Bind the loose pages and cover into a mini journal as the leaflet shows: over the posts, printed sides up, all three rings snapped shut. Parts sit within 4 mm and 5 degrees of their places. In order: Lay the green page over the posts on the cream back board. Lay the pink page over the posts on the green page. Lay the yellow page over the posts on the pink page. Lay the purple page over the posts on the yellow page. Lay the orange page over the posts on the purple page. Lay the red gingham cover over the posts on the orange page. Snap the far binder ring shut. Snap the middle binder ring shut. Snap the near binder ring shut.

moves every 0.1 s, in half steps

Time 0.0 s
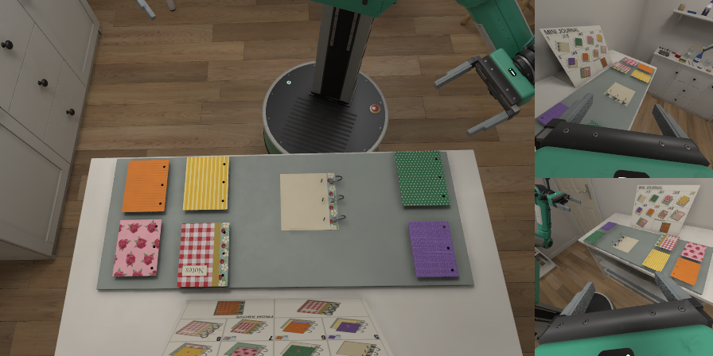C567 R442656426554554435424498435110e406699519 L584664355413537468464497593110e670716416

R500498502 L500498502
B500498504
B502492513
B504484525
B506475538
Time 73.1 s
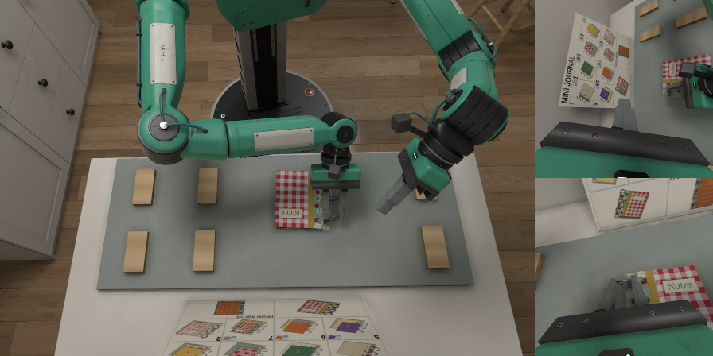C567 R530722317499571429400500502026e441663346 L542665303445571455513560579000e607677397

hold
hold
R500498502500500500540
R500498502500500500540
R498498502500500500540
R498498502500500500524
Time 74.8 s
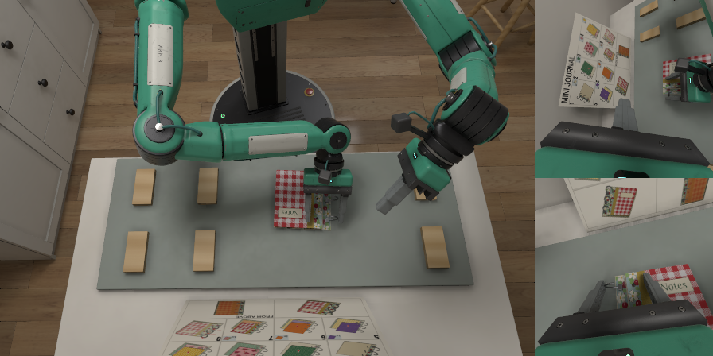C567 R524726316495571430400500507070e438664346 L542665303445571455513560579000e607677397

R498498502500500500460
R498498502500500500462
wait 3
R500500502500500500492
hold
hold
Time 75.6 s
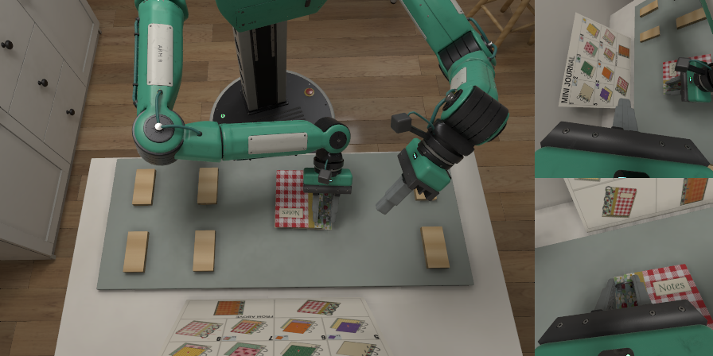C567 R524725316495571430400500507032e438664346 L542665303445571455513560579000e607677397

R500500502500500500540
R500500502500500500540
R500498500500500500540
R498498500500500500521
hold
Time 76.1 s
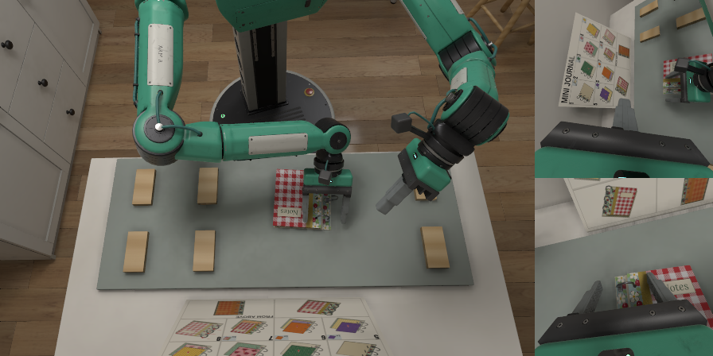C567 R524726316495571430400500507082e438664346 L542665303445571455513560579000e607677397

hold
R504498512
R511498535
R516498556498500500500
R513498561
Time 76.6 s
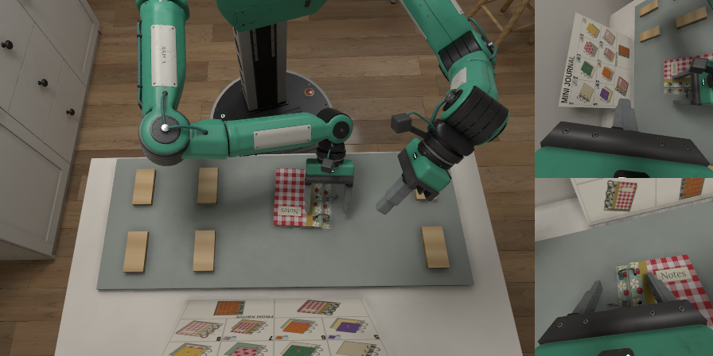C567 R527726324495570429400500507082e440665347 L542665303445571455513560579000e607677397

R505498550500500500488
R494500529
R487500510
hold
R496498501
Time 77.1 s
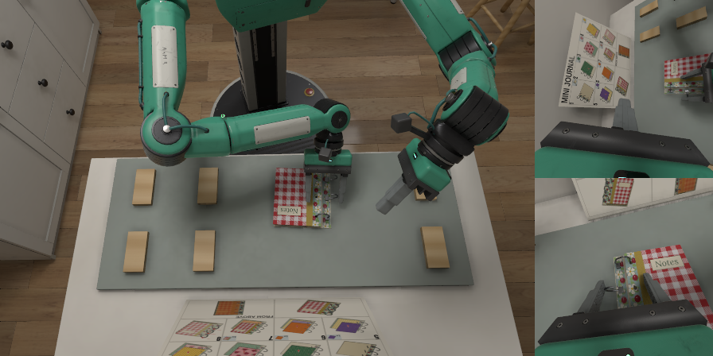C567 R525726329495571429400500507070e441666347 L542665303445571455513560579000e607677397

R498498502500500500460
R498498502500500500460
R498498502500500500490
R498500500500500500494
hold
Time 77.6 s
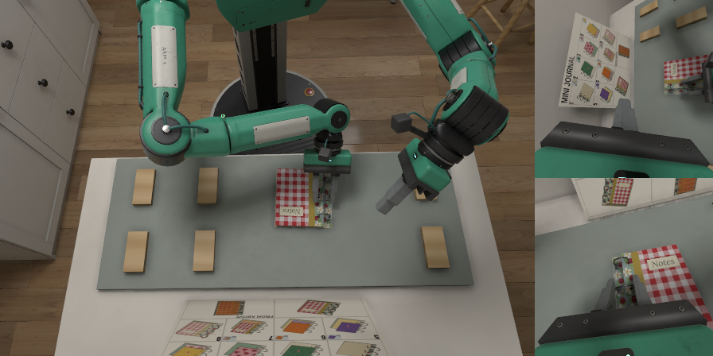C567 R525726329495571429400500507032e440666347 L542665303445571455513560579000e607677397

hold
hold
R500498502500500500492
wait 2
R498498502500500500540
R498498502500500500540
R500498502500500500538
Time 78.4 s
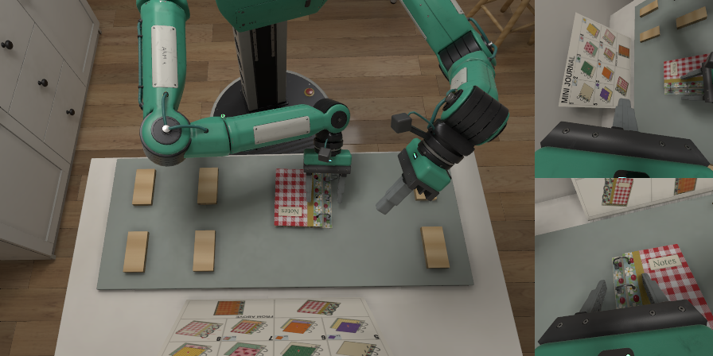C567 R525726329495571430400500507073e440666347 L542665303445571455513560579000e607677397

hold
hold
hold
R502498512
R509498535e524486498
R514498555e540466496
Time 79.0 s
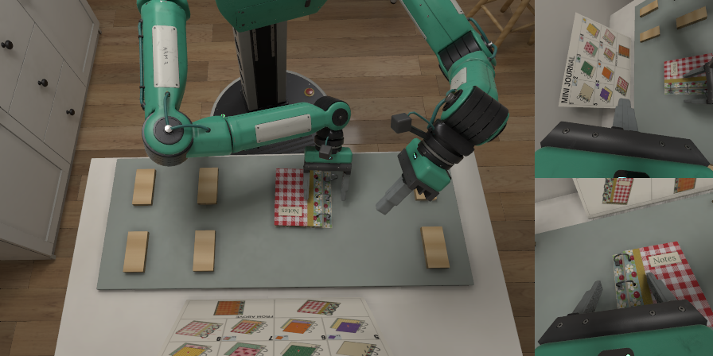C567 R526726332495571430400500507082e442665347 L542665303445571455513560579000e607677397

R513498559e540462496
R505498550500500500488e530470498
R492498529e510484499
R485498510
hold
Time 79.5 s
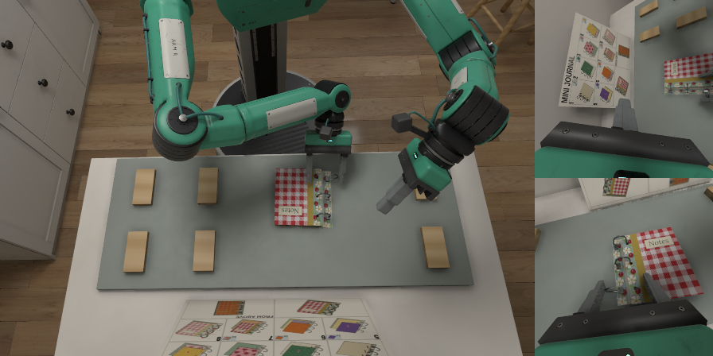C567 R527725342495571429400500507070e448659346 L543665303445571455513560579000e607677397

hold
R498500500500500500460
R498500502500500500460
R498498502500500500490
R498500502500500500494
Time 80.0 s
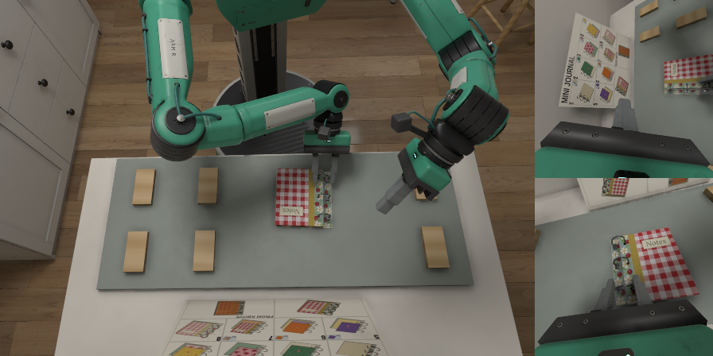C567 R526725342495571429400500507042e448659346 L542665303445571455513560579000e607677397

hold
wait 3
R500498502500500500492
hold
hold
R498498502500500500528
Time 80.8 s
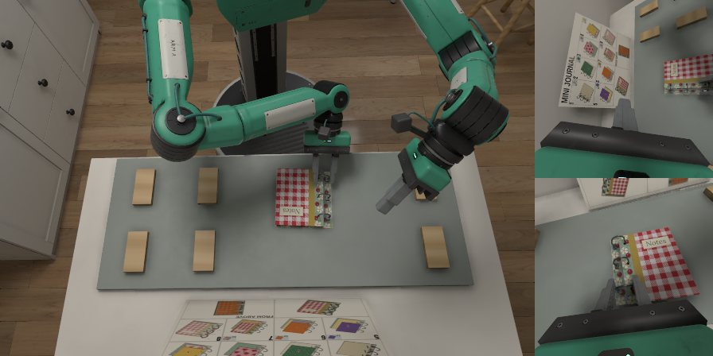C567 R526726342495571429400500507032e448659346 L542665303445571455513560579000e607677397

hold
hold
hold
R498498500500500500504
R498480502
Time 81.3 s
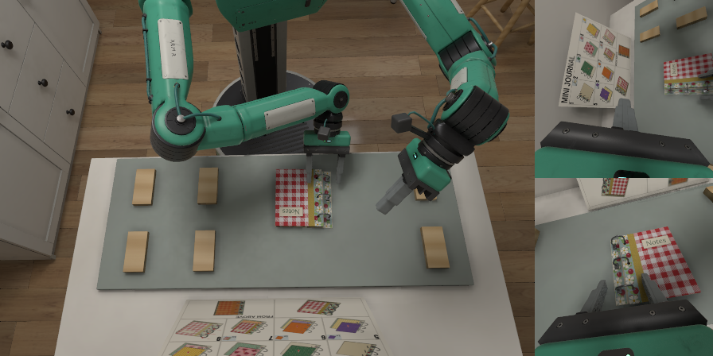C567 R526725342495571430400500507064e448659346 L543665303445571455513560579000e607677397

R499458504498500500507e504466497
R497436505e499448496
R495422505500500500506e491446497 Le498498498
R492416501e484448498 Le498500498
R490420501500500500503e482452499
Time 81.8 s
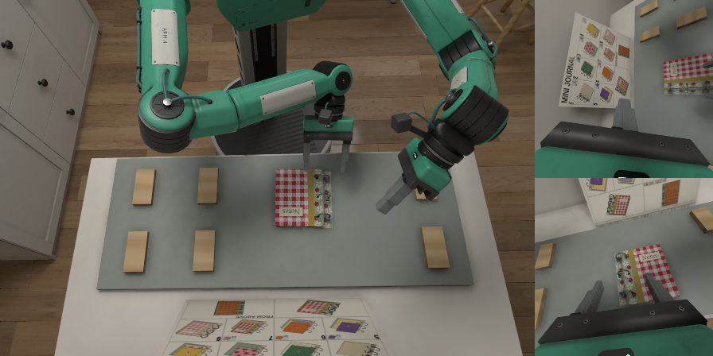C567 R525707342495570429400500507080e446647345 L543665303445571455513560579000e608677397

R490432499e488448502
R492450499e492444503
R496472501e499458504
R498488500
hold
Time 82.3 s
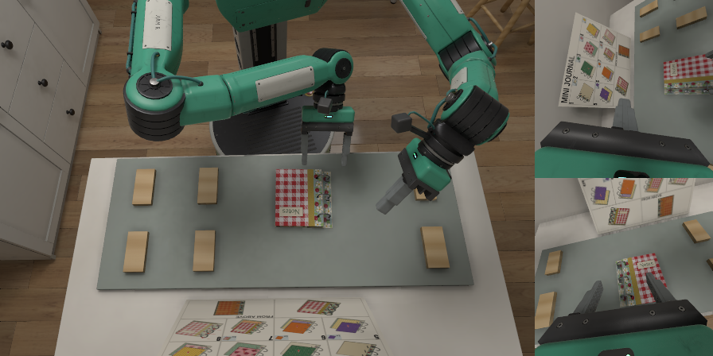C567 R524698342495570429400500507080e444635346 L543665303445571455513560579000e607677397

hold
hold
hold
hold
hold
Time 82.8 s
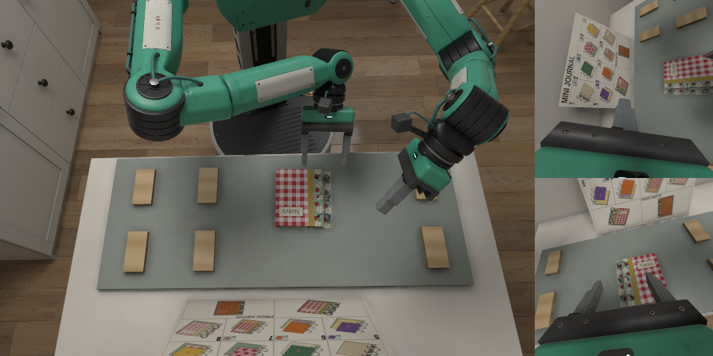C567 R524698342495570429400500507080e444635346 L542665303445571455513560579000e607677397

hold
hold
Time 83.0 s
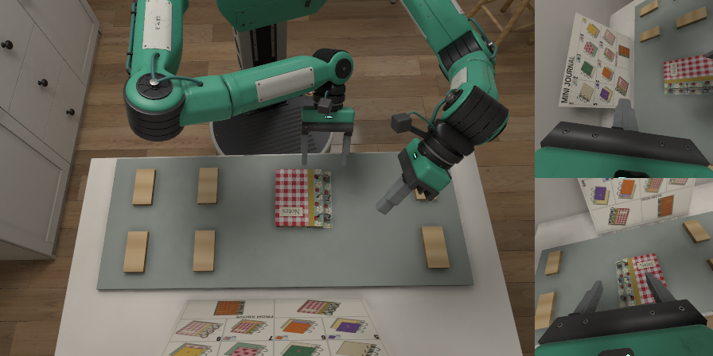C567 R524698342495570429400500507080e444636346 L542665303445571455513560579000e607677397

hold
hold
hold
hold
hold
R498498502
done
